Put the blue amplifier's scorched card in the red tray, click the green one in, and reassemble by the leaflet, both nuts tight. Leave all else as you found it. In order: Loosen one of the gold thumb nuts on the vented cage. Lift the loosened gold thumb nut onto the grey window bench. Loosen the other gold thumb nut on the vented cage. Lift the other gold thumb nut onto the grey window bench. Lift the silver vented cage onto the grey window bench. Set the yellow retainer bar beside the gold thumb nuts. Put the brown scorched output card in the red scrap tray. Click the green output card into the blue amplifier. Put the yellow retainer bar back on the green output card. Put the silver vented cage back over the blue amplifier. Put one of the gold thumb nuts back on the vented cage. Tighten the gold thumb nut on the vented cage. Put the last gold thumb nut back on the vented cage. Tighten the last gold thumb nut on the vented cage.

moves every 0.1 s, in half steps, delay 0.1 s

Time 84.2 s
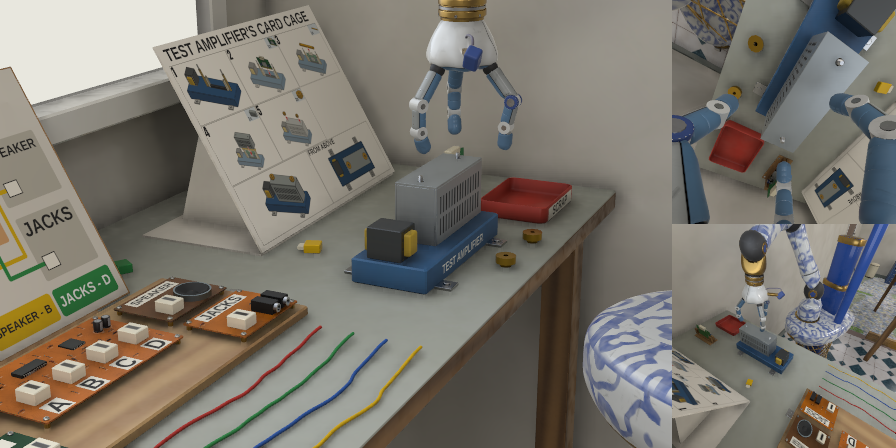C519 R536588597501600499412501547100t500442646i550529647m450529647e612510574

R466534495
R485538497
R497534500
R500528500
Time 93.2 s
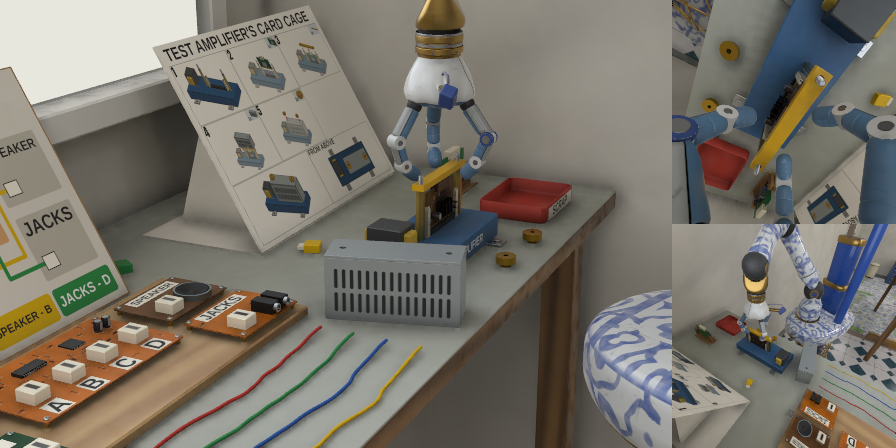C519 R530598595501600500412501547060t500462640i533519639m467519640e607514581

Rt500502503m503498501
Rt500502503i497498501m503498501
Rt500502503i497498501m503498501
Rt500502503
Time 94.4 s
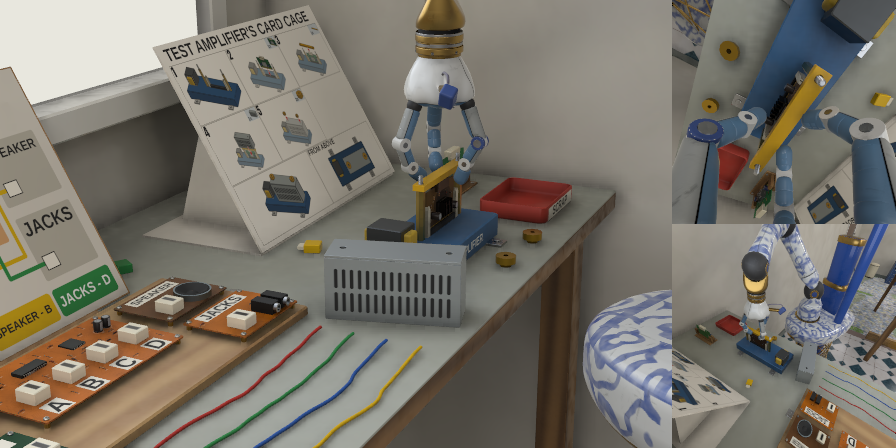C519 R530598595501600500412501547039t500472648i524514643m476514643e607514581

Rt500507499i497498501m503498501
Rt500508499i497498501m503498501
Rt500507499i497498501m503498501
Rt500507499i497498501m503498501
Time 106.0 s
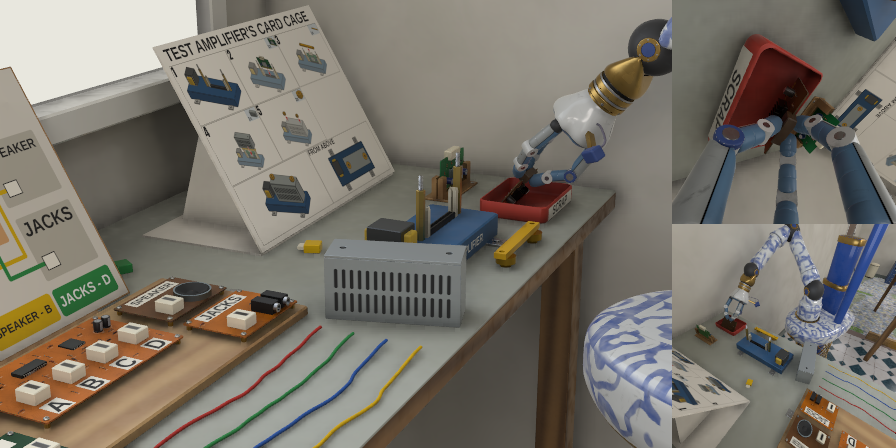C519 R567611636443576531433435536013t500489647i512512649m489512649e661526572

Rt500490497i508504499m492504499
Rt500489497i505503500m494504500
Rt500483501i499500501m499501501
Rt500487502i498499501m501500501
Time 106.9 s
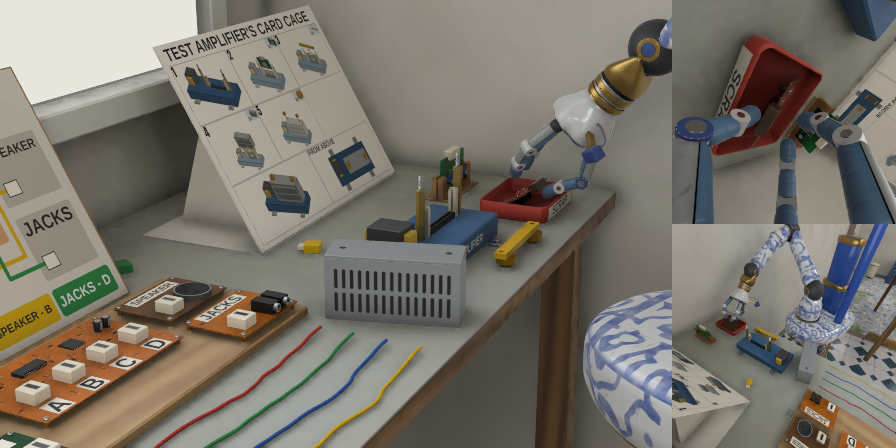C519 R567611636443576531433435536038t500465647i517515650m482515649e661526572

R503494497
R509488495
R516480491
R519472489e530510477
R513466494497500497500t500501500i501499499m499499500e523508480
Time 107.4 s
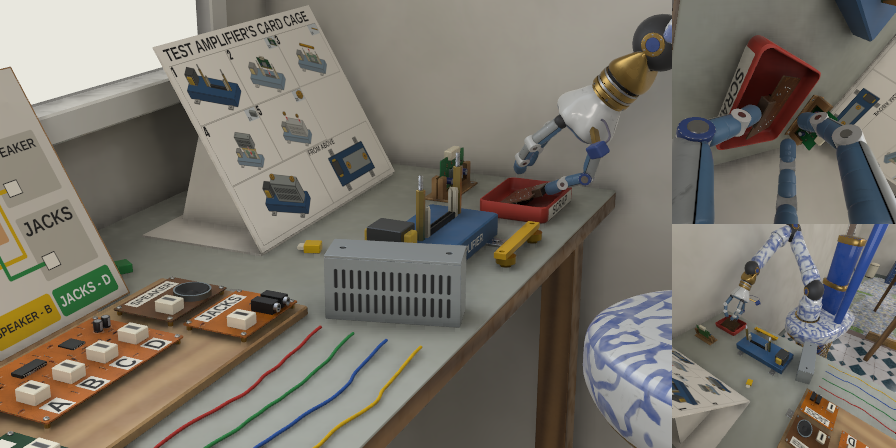C519 R569609635443576531433435536038t500465647i517515650m482515649e663526570

R500462503496500493500i503499498m498498499e499498496
R473466523489500481500t500502499i504499498m497498498
R448472544482500470500i503499498m497498499
R429482559479500463500t500501500m498499499
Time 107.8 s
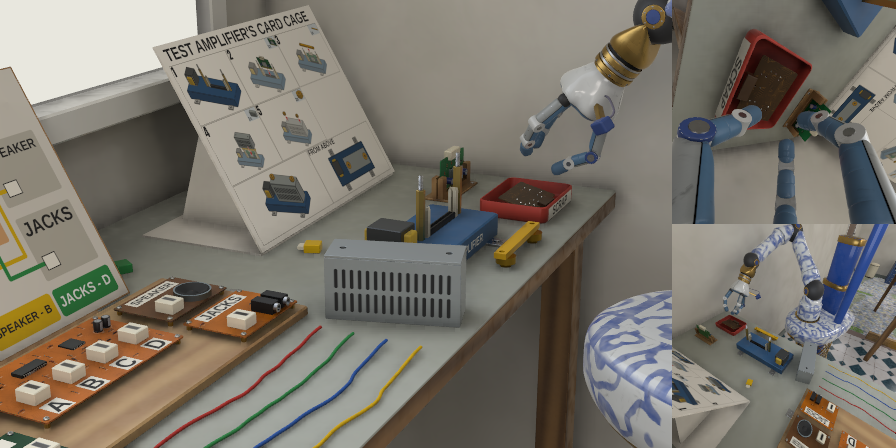C519 R569602635448580529429440538037t500466647i519513648m481514648e662525570

R422490562479500460500i501499499
R419494565480500459500e355520601
R420496564480500459500e350542595
R426498558482500460500e347556579
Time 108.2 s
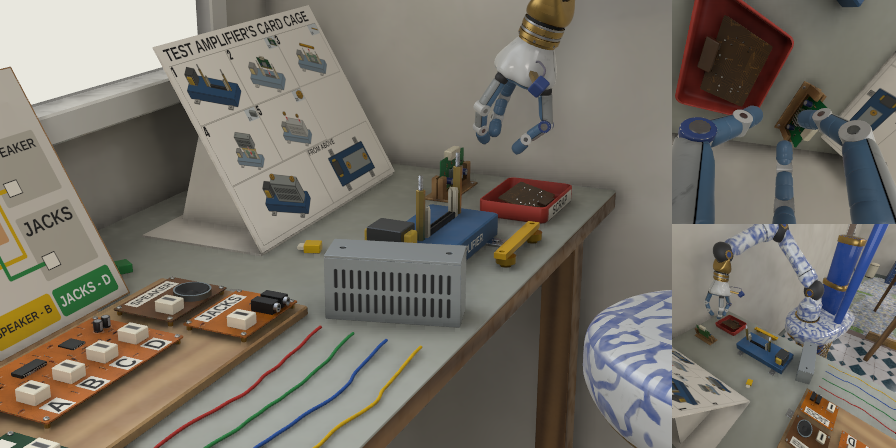C519 R554600647472595514416468545038t500467647i521512647m479513647e636526590

R435502550484502466500
R452502539491502474500
R467502529493500480500
R481502514
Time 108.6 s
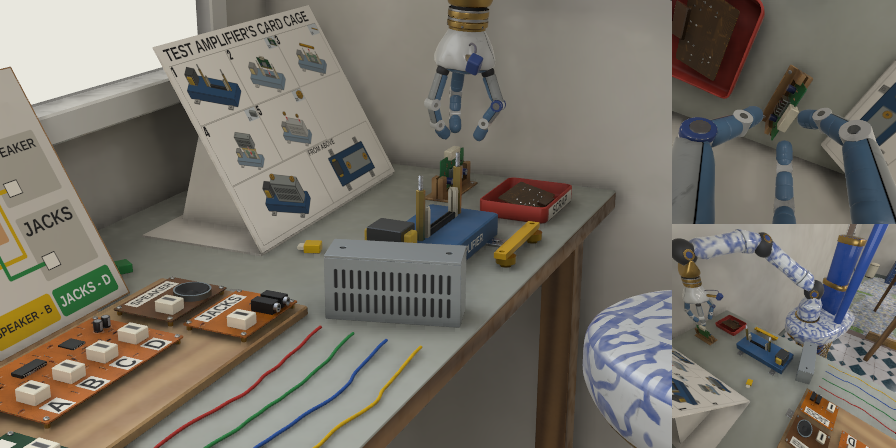C519 R541600657495600501412495547038t500468647i521512647m479513647e607537603

R492502507
hold
hold
R498516501
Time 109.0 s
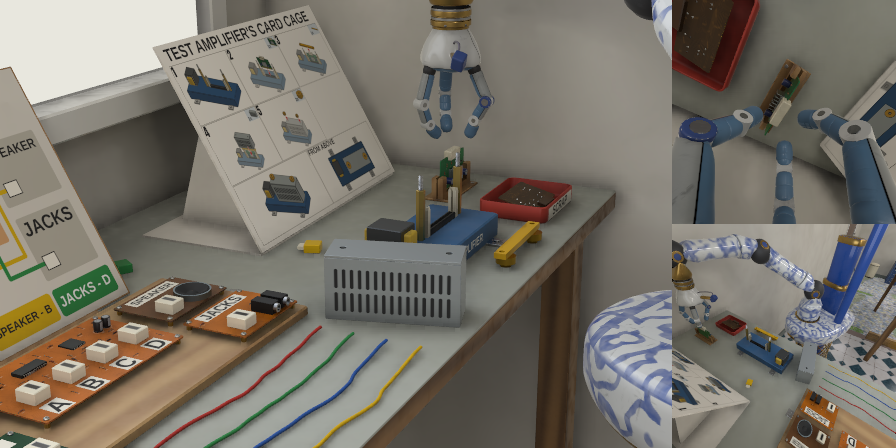C519 R539600659500600499411500546038t500468647i521512647m479513647e600541604

R497530503
R498536501
R498530501500502500500
R500524500
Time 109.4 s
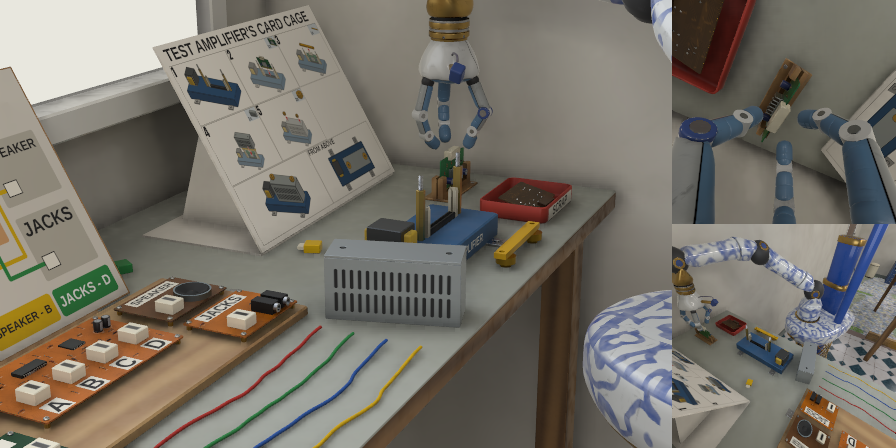C519 R539605659500600500411500546038t500468647i521512647m479513647e600542605

R500516500500500500500
R502508499
hold
R500500500
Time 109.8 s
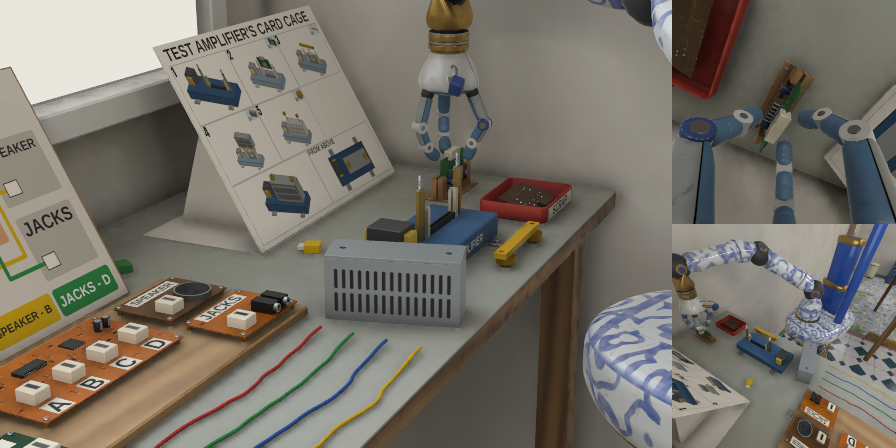C519 R539608659500600500412500547038t500468647i521512647m479513647e600543606

hold
Rt500510500i492496501m507495501
Rt500512501i493496501m507496501
Rt500515498i492495500m507495500
Rt500517496i490494497m510494497
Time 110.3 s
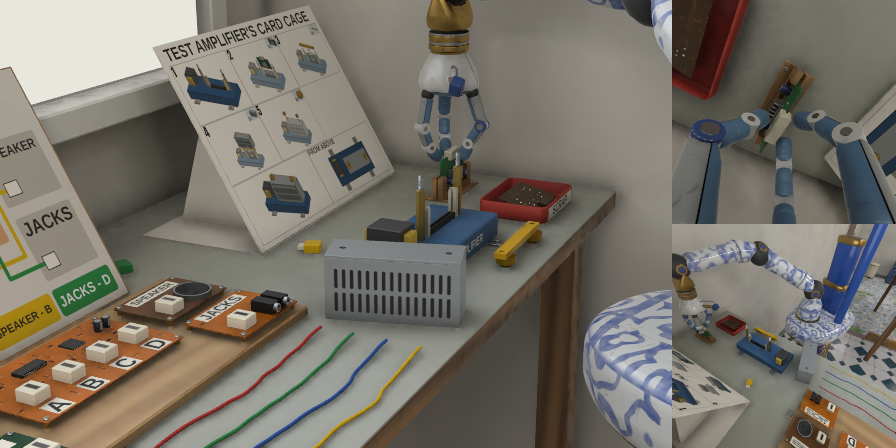C519 R539609659500600500412500547027t500475647i517510648m483510648e600543606

Rt500518494i489494496m511494496
Rt500517495i489494496m510494497
Rt500516495i490492496m509493497
Rt500517494i492491496m508490496
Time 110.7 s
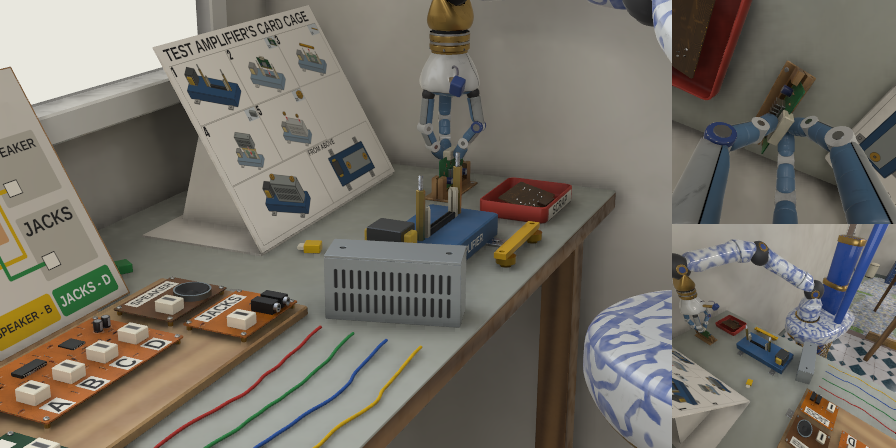C519 R539608659500600500412500547009t500485647i508508647m491508647e600543606

Rt500518493m509487494
Rt500519492m509484491
Rm508482490
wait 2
R500500500
R502494499
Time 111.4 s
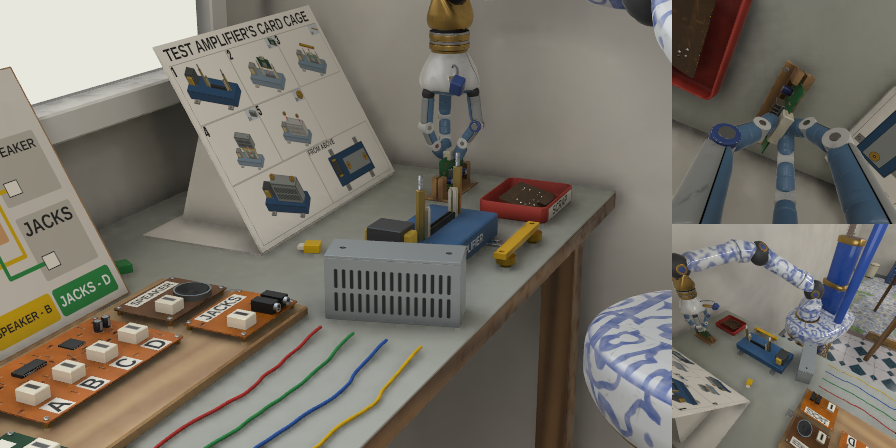C519 R539608659500600500412500547008t500485649i507508647m492507647e600543606

R500484500
R500468500
R500446500
R500424500
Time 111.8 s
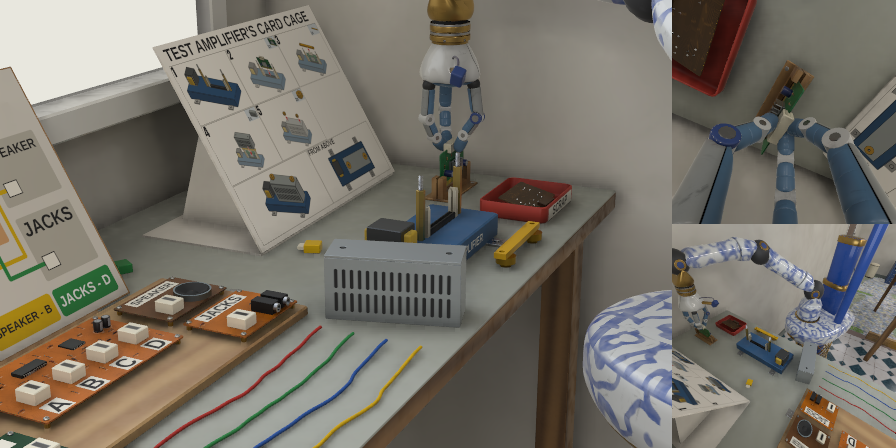C519 R539604659500600500412500547008t500485649i506508647m492507647e600542605

R498404494e481482484
R498396486e479478481
R494402463i496492497e492466472
R491416437501500502500m509485491e511450467
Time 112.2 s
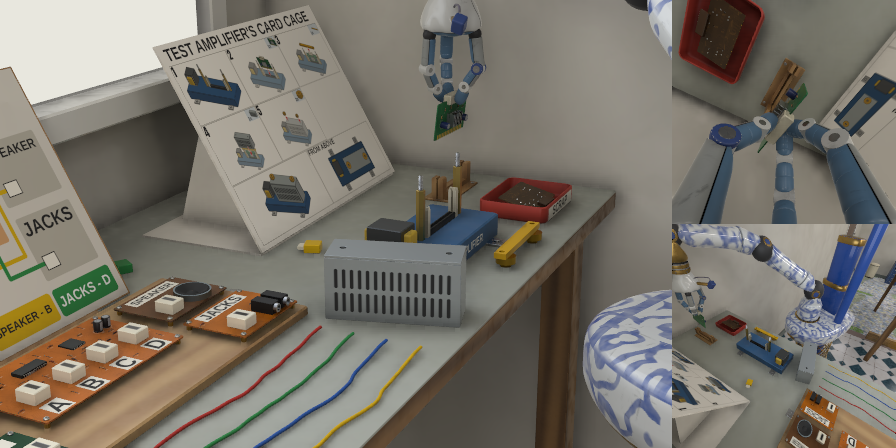C519 R539586658500600500412500547007t500484649i505507647m491506647e597538602

R487446414e534442460
R485474397e543440458
R484492390e543444455
R484498387498500501500e536448450
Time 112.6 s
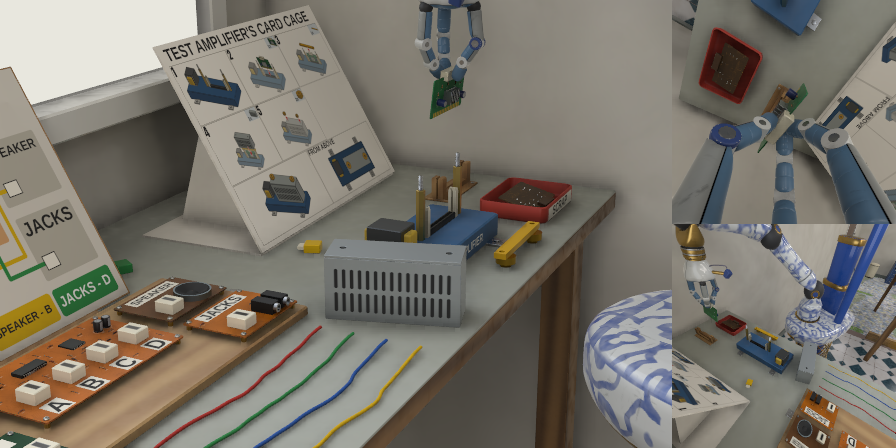C519 R536574639499600501412498547007t500484649i505508647m491506647e602526594

R485500384e529454448
R482502384498500501500e522458449
R483500385498500501500e517462449
R483504388
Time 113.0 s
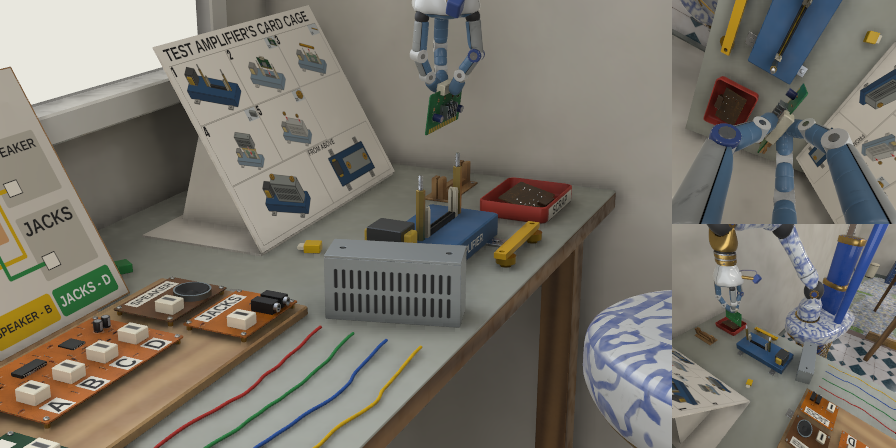C519 R533574615498600502412497547007t500484649i505508647m491506647e609515583

R486522401498500501500
R488542418
R494556450
R499560480
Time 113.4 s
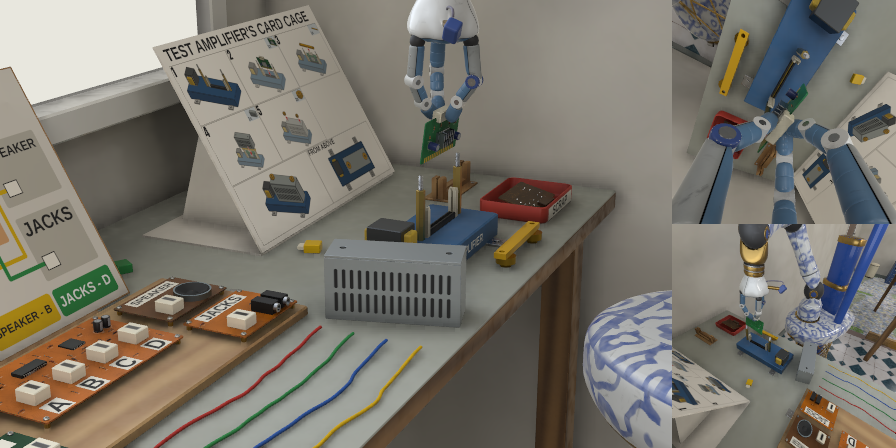C519 R530580596498600503412497547007t500484649i505508647m491506647e610509573

R500550497
R500534500
R500516500500500503500
hold
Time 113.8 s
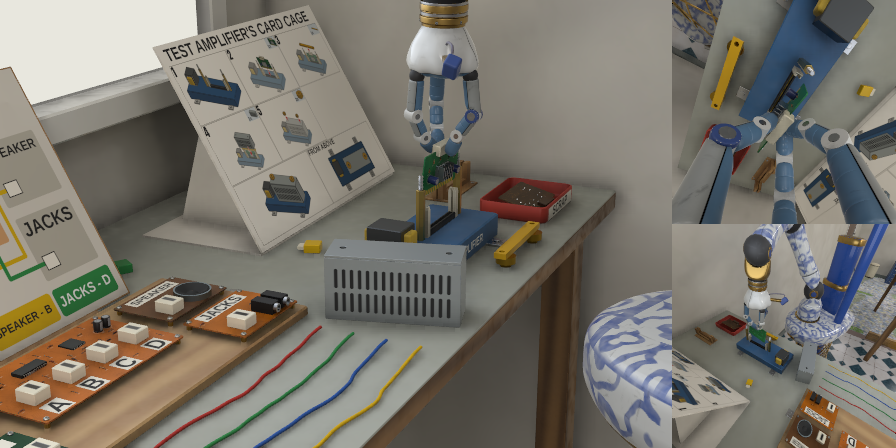C519 R530589595498600502412497547007t500484649i505508647m491506647e609510574

R500500500
hold
R498500501497498497500
R495502504485494486500e475530545
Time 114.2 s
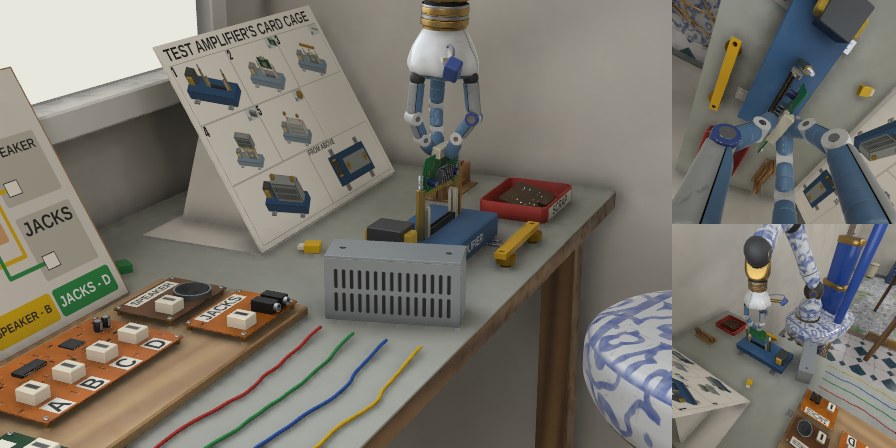C519 R530589595497600502412496547007t500484649i505508647m491506647e610510574

R491506508476488476500
R492510507480490480500
R497512500
R502510499
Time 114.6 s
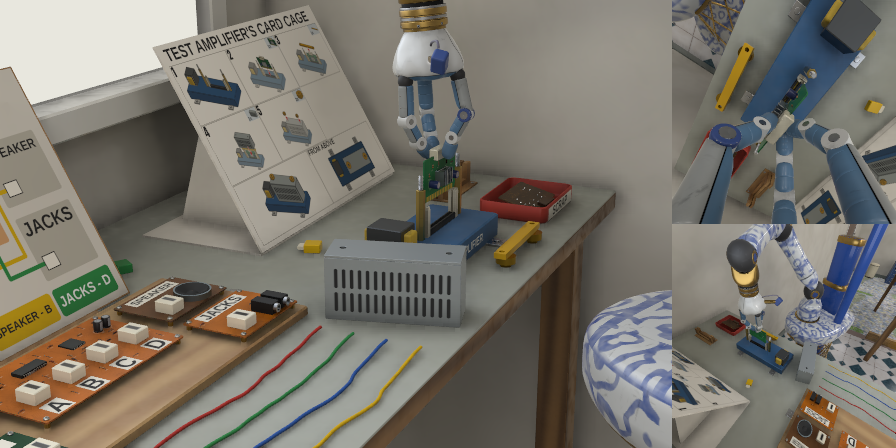C519 R529591595510599489410513541007t500484649i505508647m491506647e603517584

R500512500
R500512500
R501512502499500498500
R501496502500500500500
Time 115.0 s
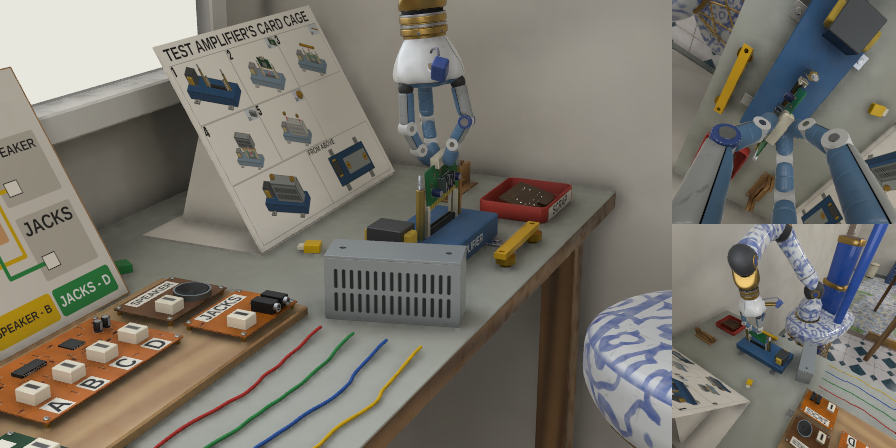C519 R529593595510599489410513541007t500484649i505508647m492505646e602518585

hold
hold
hold
hold
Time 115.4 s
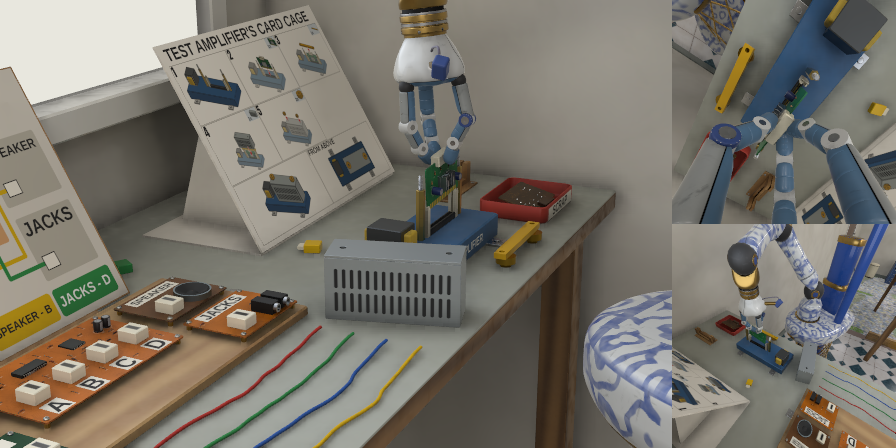C519 R529592595510599490410513541007t500484649i505508647m492505646e602518584

hold
R500494500
R500490500
R500490500499500498500
R500492500
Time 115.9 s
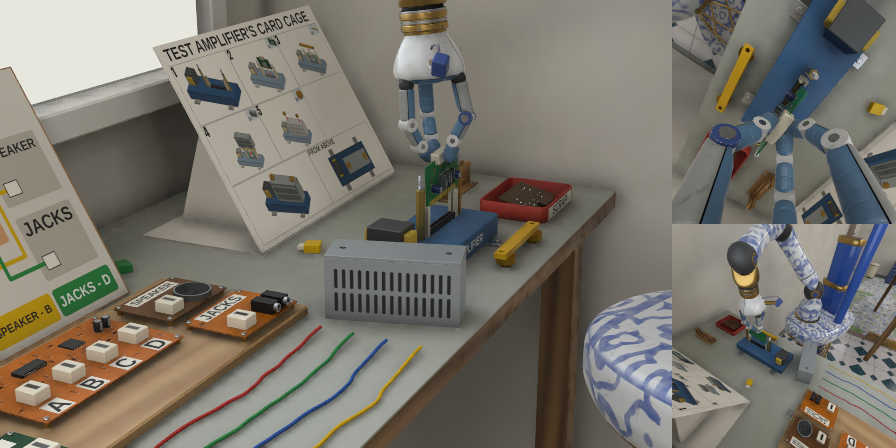C519 R529591595510599490410513541007t500484649i505508647m492505646e602517584

hold
hold
R500498500
hold
hold
